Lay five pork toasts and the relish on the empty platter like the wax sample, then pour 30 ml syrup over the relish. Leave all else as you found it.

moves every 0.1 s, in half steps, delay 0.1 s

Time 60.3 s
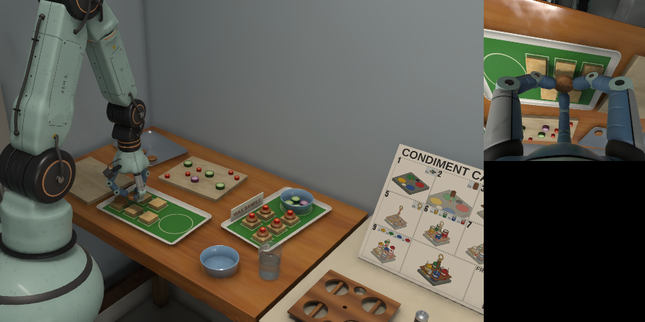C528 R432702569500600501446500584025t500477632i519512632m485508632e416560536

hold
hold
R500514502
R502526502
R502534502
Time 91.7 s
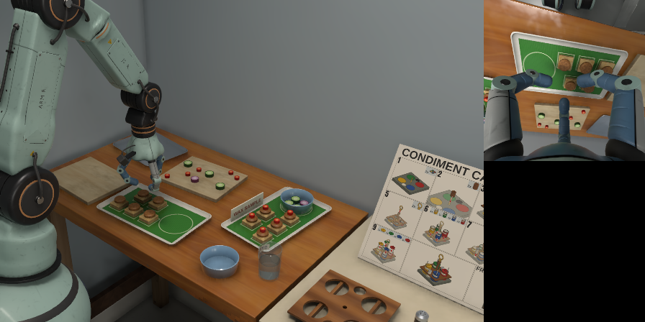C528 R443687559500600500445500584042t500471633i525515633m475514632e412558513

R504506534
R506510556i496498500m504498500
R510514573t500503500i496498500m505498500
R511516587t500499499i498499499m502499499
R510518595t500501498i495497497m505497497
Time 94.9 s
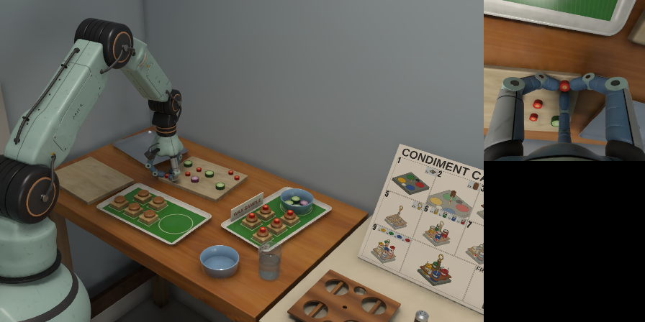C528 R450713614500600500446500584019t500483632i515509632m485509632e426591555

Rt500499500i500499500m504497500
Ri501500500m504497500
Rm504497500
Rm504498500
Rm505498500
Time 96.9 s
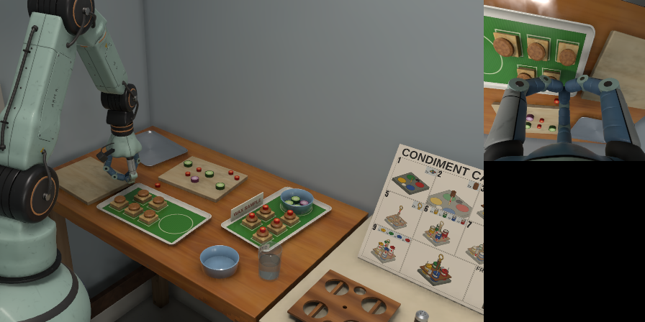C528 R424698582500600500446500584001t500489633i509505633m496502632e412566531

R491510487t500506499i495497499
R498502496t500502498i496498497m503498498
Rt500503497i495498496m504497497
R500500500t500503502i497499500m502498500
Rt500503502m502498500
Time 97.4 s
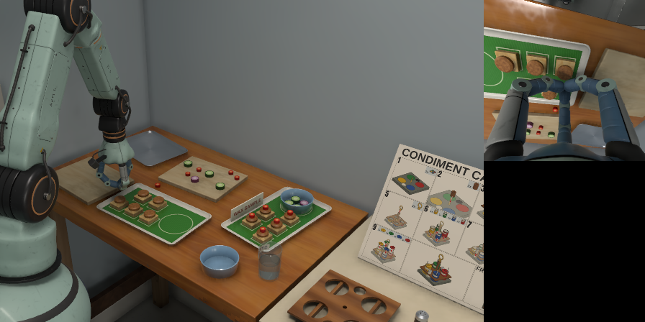C528 R421700577500600500446500584000t500492633i508504634m495503633e411565530

Rt500503502m502498500
Rt500503502i497499500m502498500
Ri497499500m502498500
Rt500504500i497499500m502498500
Rt500505499i498498500m502497500
Ri498498500m502497500
Ri498498500m502497500
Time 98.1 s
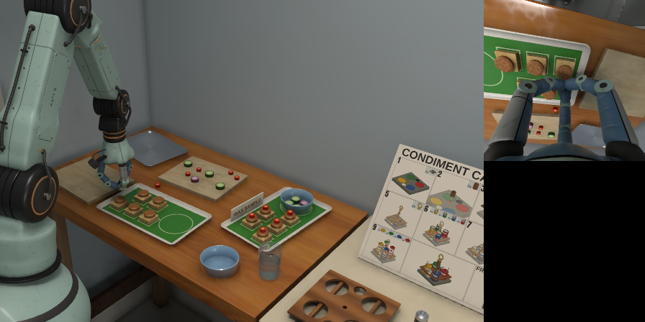C528 R421700577500600500446500584000t500494640i508505639m495505638e411565530

Rt500504499i498498500m502497500
Ri498498500m502497500
Rt500503500i498498500m502497500
Rt500501501i498498500m502497500
R502500502t500500502i498498500m501497500
R511500511500496500500t500499502i498498500m501497500
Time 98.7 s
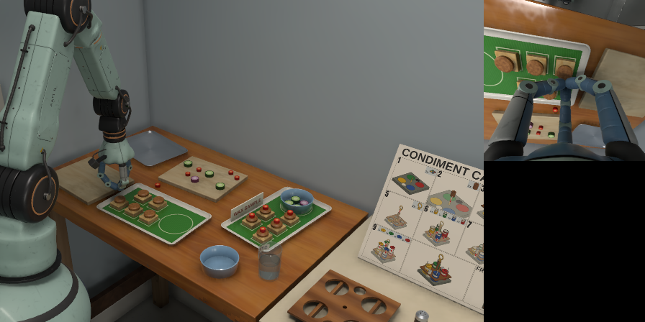C528 R421700578500600500446500584000t500494642i509505642m494506641e411565530

R526502521500492500500t500499502
R546502539500484500500t500498502i497499500m502497500
R562502554500474500500t500498502i497499500
R569504559500468500500m502498500
R569504559500466498500t500499501i497499500m501499501
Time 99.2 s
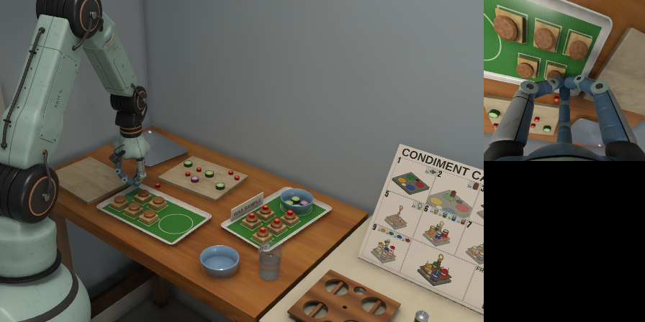C528 R432700587499600500434500575001t500490646i508504643m494504643e415569535

R568506557502466498500
R566510557502470500500i498499500m500500501
R553514545500478500500i499500500m499501501
R533518531500486498500i499500501m499501501
R516512514502494498500m499501501
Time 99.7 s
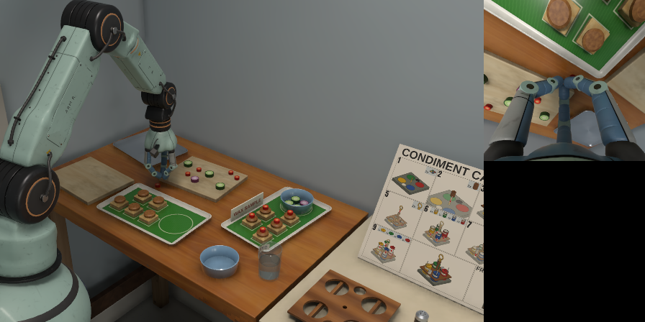C528 R448703601499600499416500555002t500490646i507504644m492504645e423579544

Ri500500501
Ri501501501m500501501
R500500500i501501501
Ri501501501
R496512500497500494500
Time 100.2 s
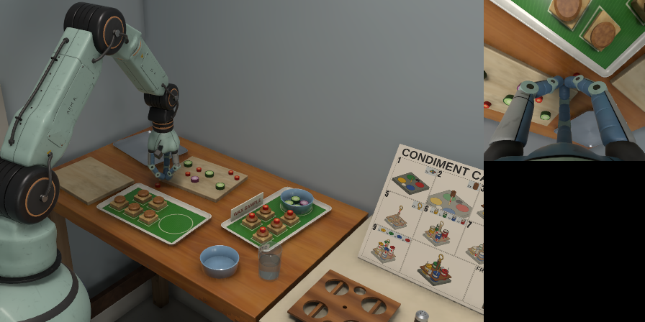C528 R449704603500600500416500554004t500490646i508504646m492505646e424581546

R490526501493500489500
R490532501491500487500
R496530502493500491500
R496526502497500494500
R492520503
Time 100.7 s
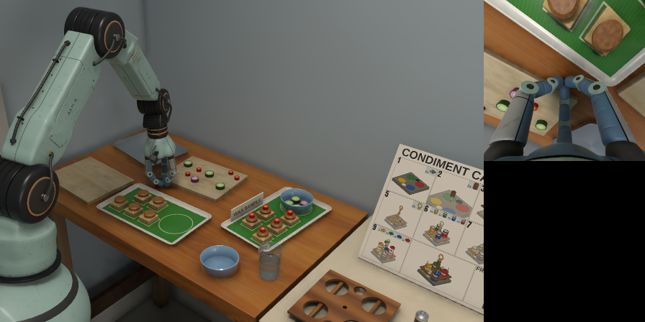C528 R448711603508600494416510553004t500490646i508505646m492505646e423584550

R487510507500504500500
R485504510500508500500m498500501
R485504510500510500500i501501501m496501502
R487504507500512500500
R489504507500512500500i500502501m495504502
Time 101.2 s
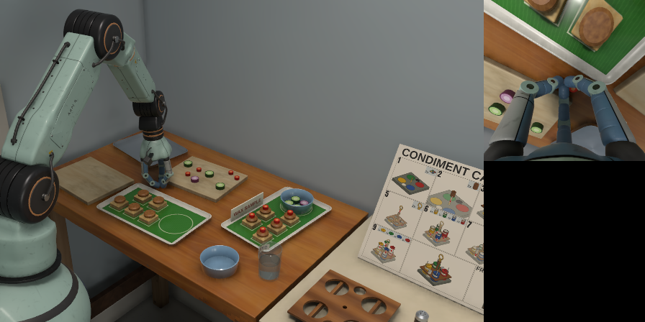C528 R444713605509599494420510559002t500490646i508504646m493503646e421586553

R489504509500512500500i500503501m495505502
R489504509500512500500i501504502m496506503
R489504507500512500500i501505502m497507502
R489504507498512500500i502505502
R491504507498512502500i504505502m497507502
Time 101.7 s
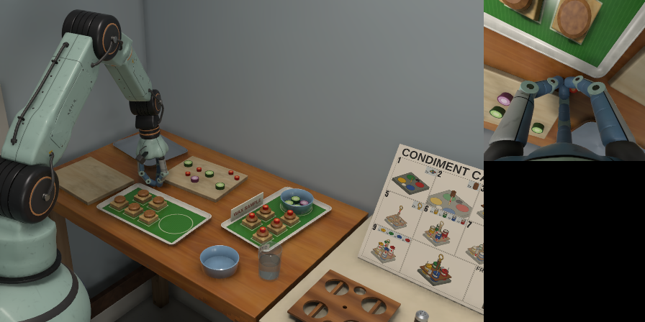C528 R441712606508599493427511568003t500490646i507505646m492505646e420587554

R491504507500512502500i506504503m498505502
R493504507500512500500i506502502m498502501
R493504507500512500500i506500502m498500501
R491504507500512500500i505500502m498497501
R491504507500512500500i504500502m498496501
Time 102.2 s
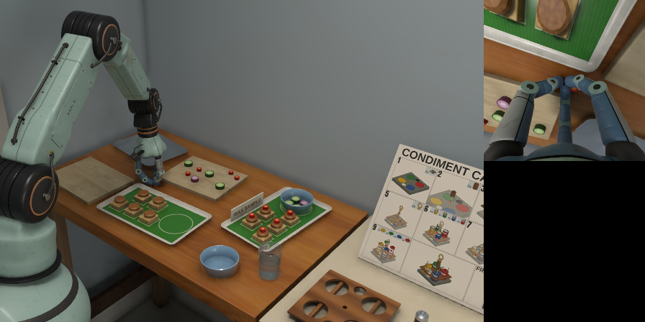C528 R439712608507599492435510576004t500490646i509504646m492505646e419587555

R493504507498512500500i502502502m498497501
R494504505498512502500i500504501m498500501
R494504505500512502500i499505501m498503501
R494504505500512500500m498507502
R495504507500512500500i499505501
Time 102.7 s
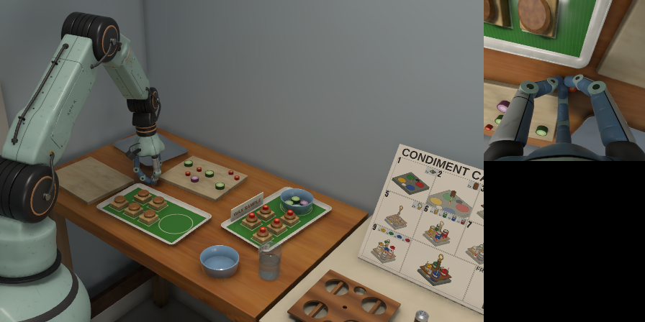C528 R438712609506599491443510582003t500489647i508504646m492502646e419588555

R495504507500512500500m497507502
R494504505500512500500m497507502
R494504505500512500500i502502501
R495504507500512500500i504500502
R495504507500512500500
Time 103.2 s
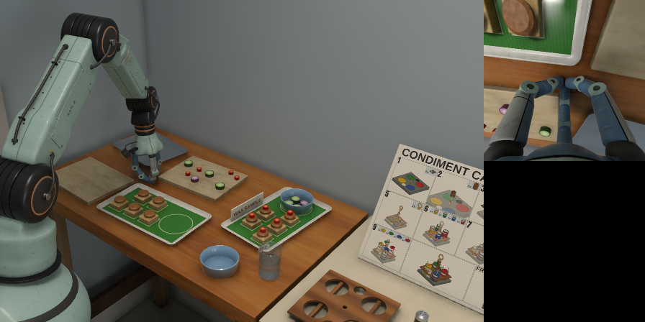C528 R437712611505599491453511588004t500490646i507506646m492506646e418589556

R494504505500512502500
R496498502
R500492500
R500486498i500500499m501496500
R502482496i499499499
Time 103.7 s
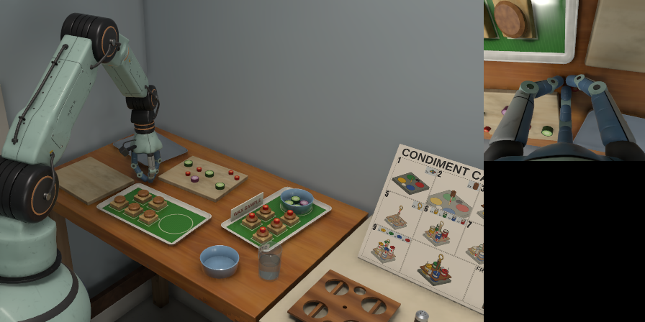C528 R436711611504599491458510590008t500490646i510506648m490510648e418589556

R500488498m502496499
R500496500
hold
hold
R498494504502500500500t500492500i503502495m496502495
R495488511506500501500t500484496i509505486m490506486
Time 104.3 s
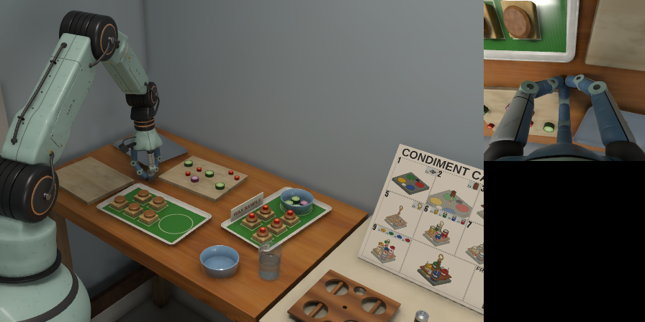C528 R436709611504599491458510590004t500490646i509505647m492505647e418587555

R493482513508500503500t500494487i508505489m491505489
R495480513509500505500t500498487i509505495m494503492
R495482513509500505500t500500492i504503497m496502497
R495486513508500503500t500499497i502501498
hold
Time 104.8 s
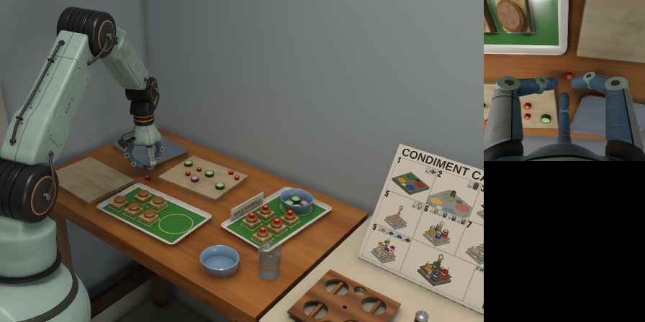C528 R434705614501600497458503591023t500481634i518510634m484509633e418585553

R498498502502500502500t500499500m499501500
R500500500t500499500
hold
R500502500
R500516502500502500500
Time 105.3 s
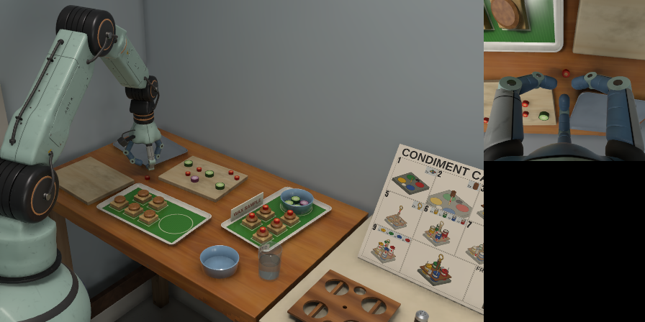C528 R434704615500600500458500591026t500479633i518510633m482510633e418584552

R501532506500504500500
R503546506500504500500
R501554506500504500500
R500546504
R500532502
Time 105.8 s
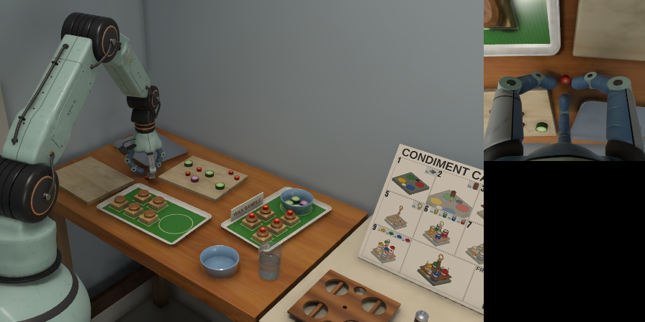C528 R434713616500600500461500592026t500479633i518510633m482510633e419590557

hold
R500508498
hold
hold
R500502500t500504501i497498501m503498501
R500498500
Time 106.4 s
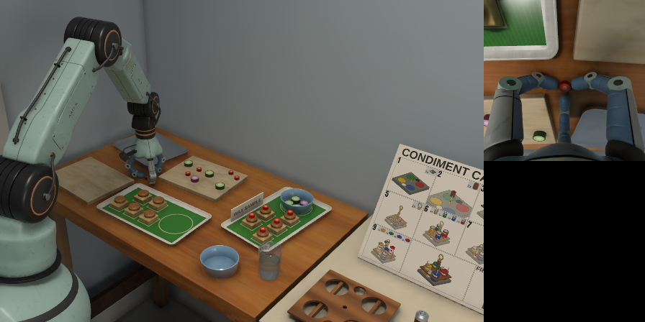C528 R434716617500600500461500592024t500480632i517510632m483510632e419592558

R500498500t500504501i496498501m504498501
Rt500504500i496498500m504497500
R500498500t500504500i495497500m504497500
Rt500499500i500499500m505497500
Rm505498500
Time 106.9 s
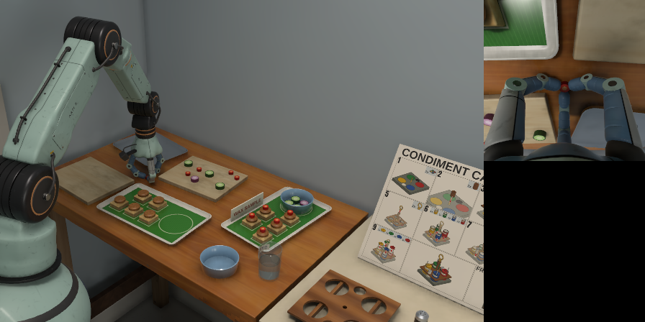C528 R434716617500600500461500592014t500485633i513508634m488507633e419591558

Ri501500499m503499500
Rt500504498i495497497m502499497
R500498500t500506497i492496496m504498496
R500484500t500505498i493497497m503498497
R498464496t500504498i494496497m504498497
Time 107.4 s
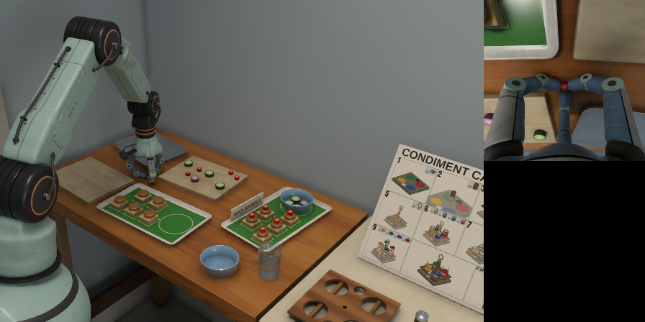C528 R434716617500600500461500592011t500485632i512507633m490505632e419591558

R494440485
R489424469
R480430442t500504498
R471448417i494496496m505498497
R466472403t500505497i493496495m506497496
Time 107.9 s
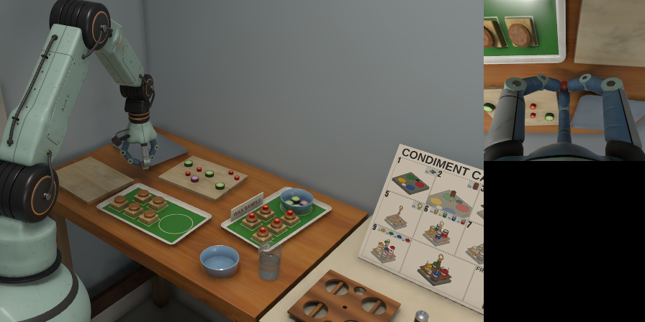C528 R431699607500600500461500592010t500486632i512507633m491505632e416579547

R463490399
R465502401
R468508409
R475514432
R483516457t500503498i495497496m503499498
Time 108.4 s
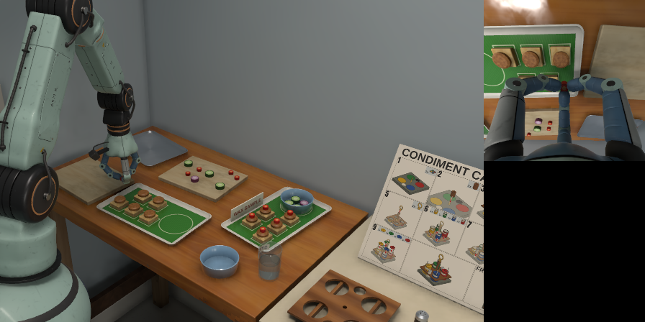C528 R422698581500600501461499592010t500486632i512507632m491505631e411566531

R492510479
hold
Ri495497497
hold
R500504500
R502514502
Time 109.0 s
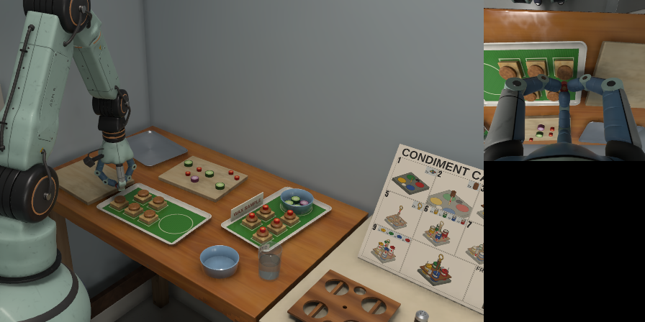C528 R421700577500600500461500592010t500486632i512507632m491506632e411565530

R502524502
R502532502
R500536502
R500530502
R500522500
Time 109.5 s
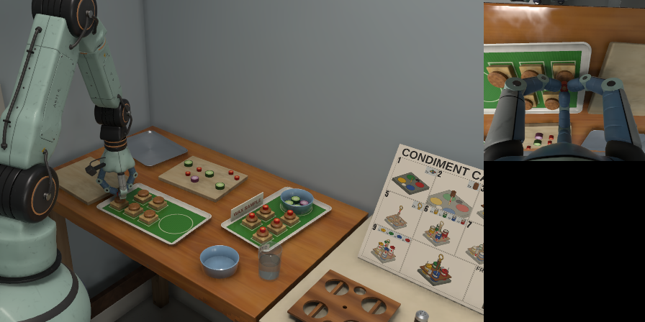C528 R421707578500600500461500592010t500486632i512507632m491506632e413568535

hold
hold
R500500500
hold
Rt500502499i496498497m503499499
Rt500501499i498499499m501500499
